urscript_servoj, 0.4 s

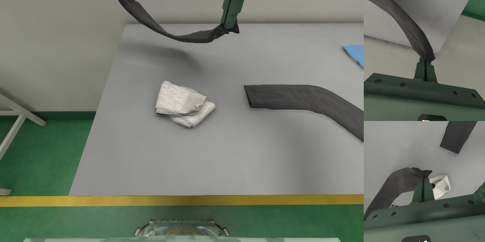R joints 130 23 -83 82 -122 131 72, 594 -98 309, 0 3 -100, -84 -54 -2, 2. L joints 126 27 -83 74 109 -98 77, 750 155 310, 51 -8 -86, 3 100 -7, 3. Torso joints 100. Base. Head 0 60. Camera 256 0 472, 50 0 -87, 0 -100 0
servoj([2.2760, 0.3955, -1.4466, 1.4355, -2.1370, 2.2894, 1.2633]) # right
rq_move(249) # right
servoj([2.2017, 0.4790, -1.4557, 1.2966, 1.8944, -1.7043, 1.3405]) # left
rq_move(249) # left
set_torso([0.100])
set_base([0.000, 0.000, 0.0000])
set_head([-0.0007, 1.0484])

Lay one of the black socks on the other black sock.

servoj([2.2777, 0.4537, -1.3910, 1.6204, -2.1113, 2.3238, 1.3844]) # right
rq_move(246) # right
servoj([2.2435, 0.5702, -1.4720, 1.5102, 1.9482, -1.7535, 1.4853]) # left
rq_move(246) # left
set_base([0.000, 0.000, -0.0001])
set_head([-0.0007, 1.0464])
